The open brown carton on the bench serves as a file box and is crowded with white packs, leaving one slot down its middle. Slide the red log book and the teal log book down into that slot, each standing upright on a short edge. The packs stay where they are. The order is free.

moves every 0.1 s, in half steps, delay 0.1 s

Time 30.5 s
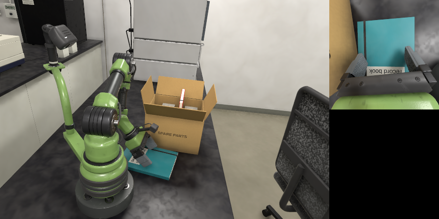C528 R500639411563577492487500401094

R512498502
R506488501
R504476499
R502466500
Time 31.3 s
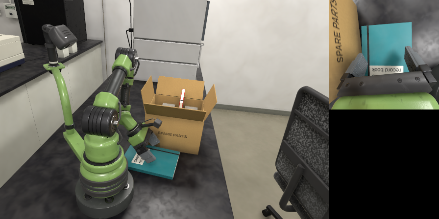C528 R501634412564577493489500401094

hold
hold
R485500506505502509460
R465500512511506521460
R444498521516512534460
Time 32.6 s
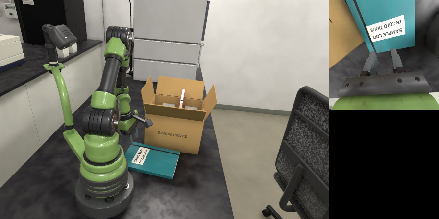C528 R476627420514599505467509406034

R450430502506502544500
R465424494503494538500
R480420486502488532500
R493416477503482526500
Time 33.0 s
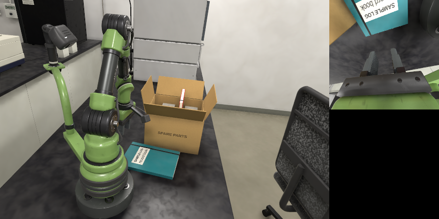C528 R468616421490599508465504406034

R504414469505478520500
R515414460506476513500
R526416452507476507500
R541432442505480505500
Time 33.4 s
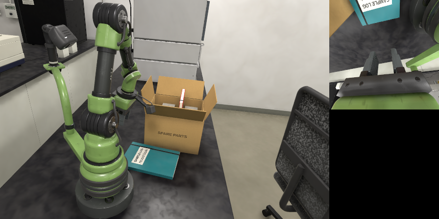C528 R470600415478597509477504403034

R556454436502484504500
R568486435497490506500
R574516436491496509500
R577546438488500516500
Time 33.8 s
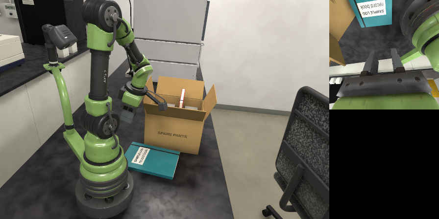C528 R480596405473596507483503401034

R579566440488500520500
R575580440493500521500
R573588440495498521500
R569596439499498520500
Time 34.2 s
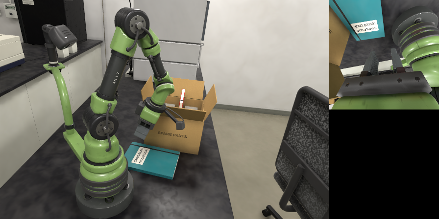C528 R492607395462592503483496402034

R567602437502498518500
R566608435508498515500
R564612435512498513500
R553610443511498509500
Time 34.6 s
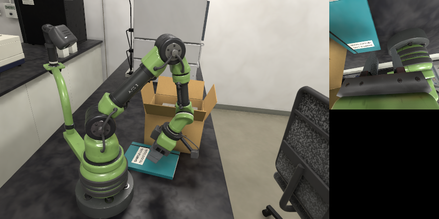C528 R503623386452588505484498401034

R541606454508498503500
R525592475506498501500
R513574492
R506548501
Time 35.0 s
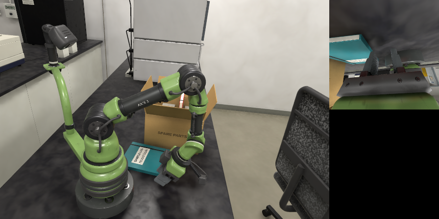C528 R508639381450586509485502401034

hold
R502510502500500498500
hold
hold
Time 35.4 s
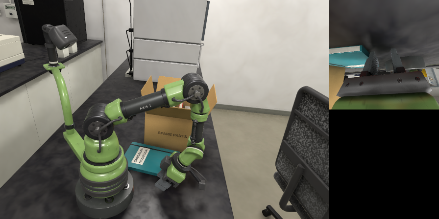C528 R508642381451586509485502401034

hold
R501500506
R502500512
R503500522
R504500528
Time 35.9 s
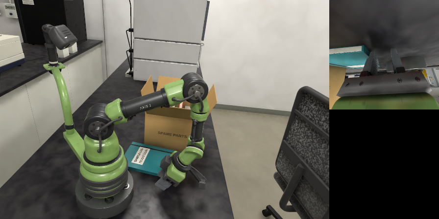C528 R508642383451587509485502401034

R503500526
R503500520
R502498514
R501494508
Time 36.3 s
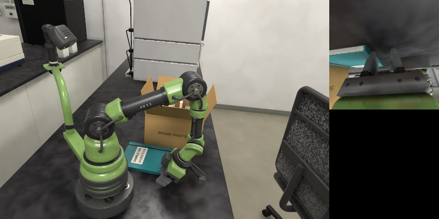C528 R509642386451587509485502401034

R501490504
R500486502
R500484502
R500480502502500500500
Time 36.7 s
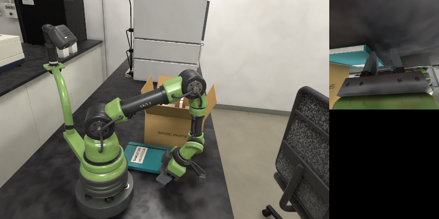C528 R509640386451587509485501401034

R500476502504500499500
R501472504
R502470504506500501500
R503470506506500503500
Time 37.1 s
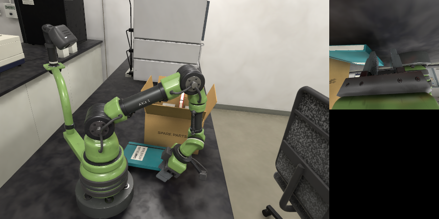C528 R509637387451586510485503401034

R503470506510500503500
R503470508512500502500
R503470508514500502500
R503470510516500502500
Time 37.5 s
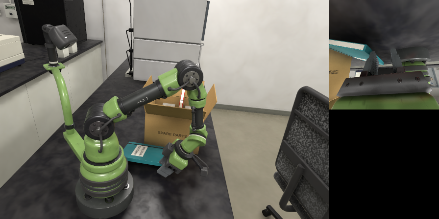C528 R509631388449585515485508401034

R501472510516500502500
R504472512518500502500
R504472514520498501500
R504474516522498501500
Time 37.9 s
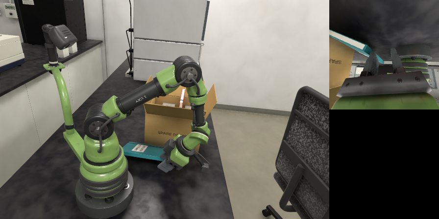C528 R509627389448583521485516402034

R504476516524498501500
R502478518524500501500
R503478520526500501500
R503478522526500501500
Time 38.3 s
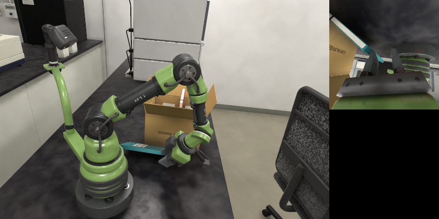C528 R510623392447579533486530406033

R505480522526498501500
R505482524526498501500
R505482524526498501500
R505484526526498501500
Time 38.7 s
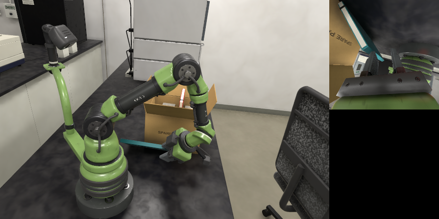C528 R511619395446573543487543411034

R505486526526498501500
R505488526528498500500
R503490526528498498500
R503492524530500498500
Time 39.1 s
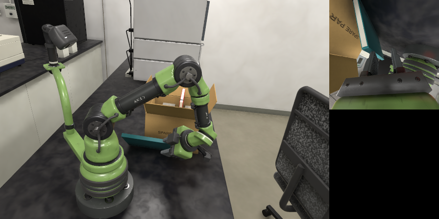C528 R511617399445565553488556418034

R503494524530500498500
R503496522532498498500
R503498520532498496500
R502500518530500496500
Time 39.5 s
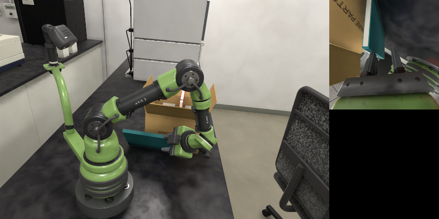C528 R512616402446557562489568428034

R502502516530500496500
R502504514528500496500
R501502508524500497500
R501500504520502495500
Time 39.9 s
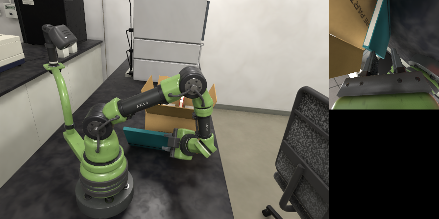C528 R512616404447546571491581441034

R500496500516502496500
R499492496510500499500
R499494496506500499500
R500496498
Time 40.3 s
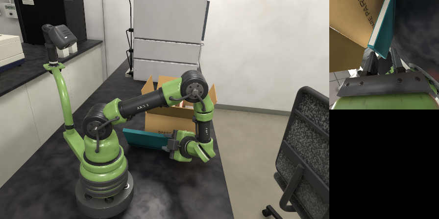C528 R512615404447542574492584447034

hold
hold
hold
R503506508493494505500
R504512514485490508500
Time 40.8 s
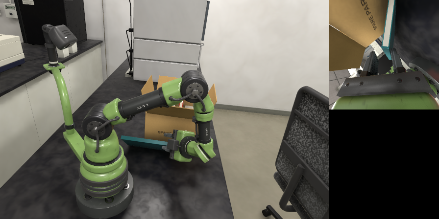C528 R512615404447542574492584447034

R507518519477484513500
R507520521472482516500
R507520523470482520500
R505520524468482520500
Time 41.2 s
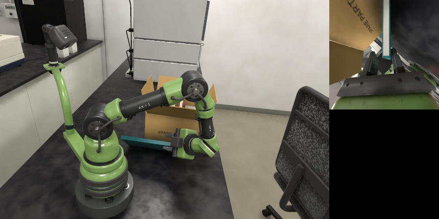C528 R513618407438546564491577436034

R505520522470484520500
R504516518474486515500
R504512512483490510500
hold
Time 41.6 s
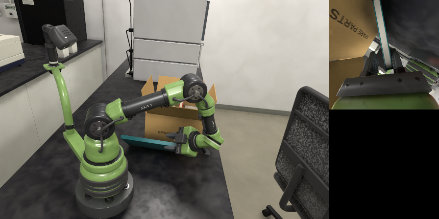C528 R514620410428548550490564424034

R500502502496498502500
hold
hold
hold
R500500500500500500466
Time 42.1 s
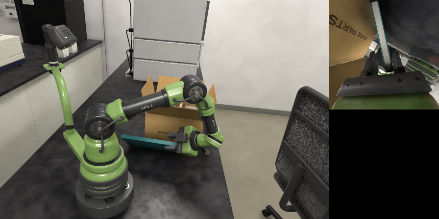C528 R514621411427548548490562422034

hold
hold
hold
hold
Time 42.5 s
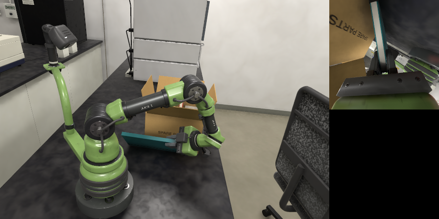C528 R514621411427548548490562422014

hold
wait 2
R499480494492498499500
R500458484486498498500
R506432465477498491500
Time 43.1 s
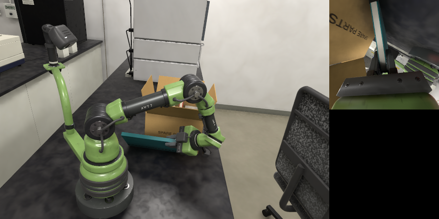C528 R514618410427550546491560420014

R514412448474498483500
R522398437478498467500
R532388431485494449500
R538386437488492435500
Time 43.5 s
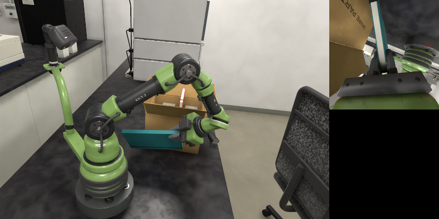C528 R517603401436567538501550413014

R543386444488490425500
R547388456486492421500
R548390466485490417500
R545388476487490417500
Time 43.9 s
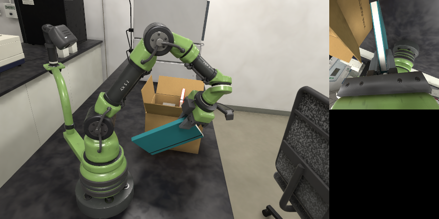C528 R524587393465589530522539411014

R542386485487488417500
R539382493489484417500
R536378501492480418500
R530374510496476418500
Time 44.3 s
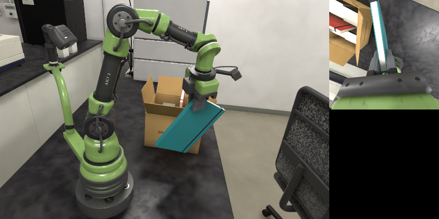C528 R531569391508597522543517411014

R525372519500472419500
R514370534504466421500
R503370552509462426500
R484380577518454437500
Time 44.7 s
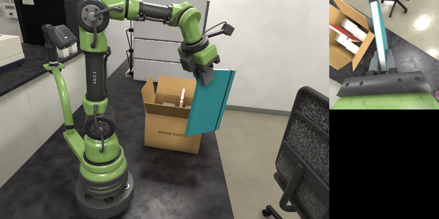C528 R535546396549582529561491421014

R466400599524448453500
R447436620529442476500
R432476630528438498500
R424518631524436517500
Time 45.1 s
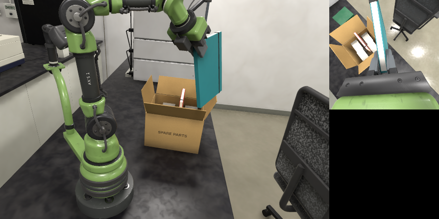C528 R528534413550567555580488441014

R425550624517436526500
R438576611507444525500
R452592597499452520500
R472598578491462509500
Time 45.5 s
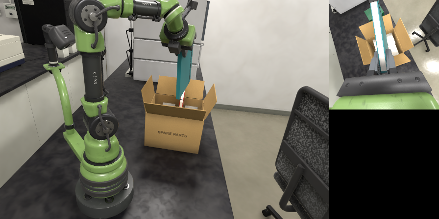C528 R517544432521567571595502470014

R488594562488472502500
R502582544487480496500
R506566531489486493500
R506544517
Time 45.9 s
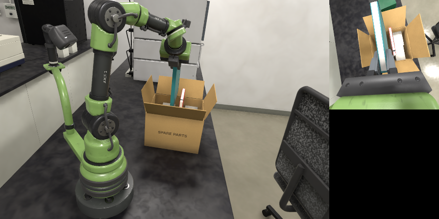C528 R516556440513571569598500482014

hold
hold
R500502500500500500500
R500500500
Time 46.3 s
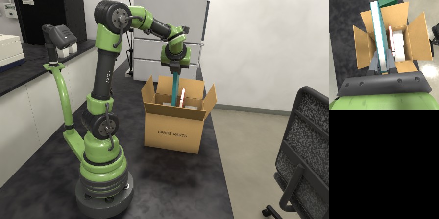C528 R517560442512573567599498485014

hold
hold
R505508505496500501500
R509516511494502501500
R511526511494502501500
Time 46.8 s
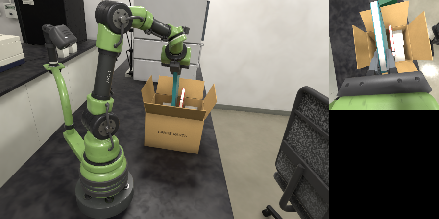C528 R517561442512574566599498485014

R511532509
R511538505498500500500
R511544505498500500500
R506548503
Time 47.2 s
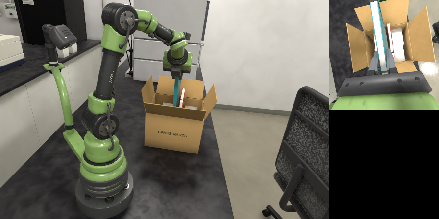C528 R519566443512576564599498484014

R501552504498502498500
R497554504499502496500
R494558503499502496500
R492562503499502496500
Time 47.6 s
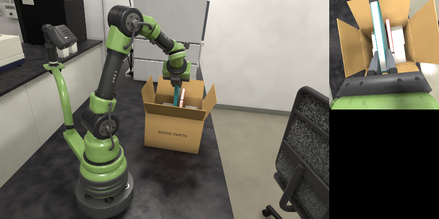C528 R519576444514576564599496483014

R492566503498502496500
R495566505496502497500
R499566506496502499500
R501562506496502499500
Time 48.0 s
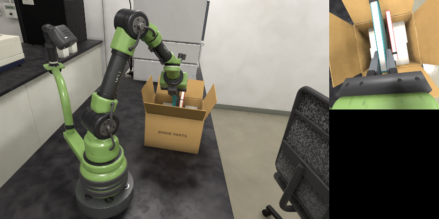C528 R518586445516577562598494482014

R503556508496504499500
R501548508496502501500
R501542508496502501500
R503532506
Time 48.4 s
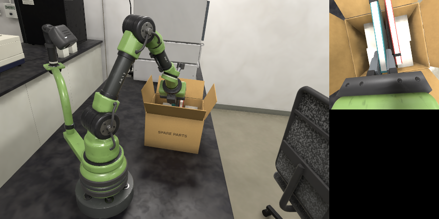C528 R518596447517578560598494481014

R502526504498502500500
R502518502
R500512502
R500506502
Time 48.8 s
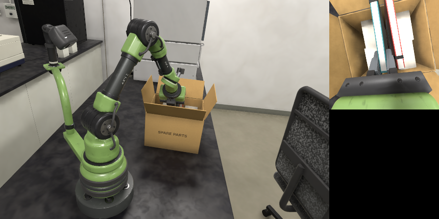C528 R519600447517579559598494480014

hold
hold
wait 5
R502496502
hold
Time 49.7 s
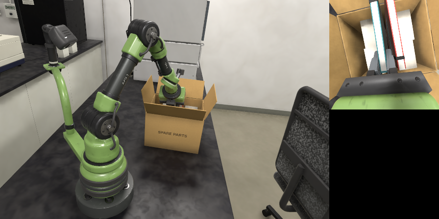C528 R519600447517579559598494480014

hold
hold
hold
R500498500500500500510
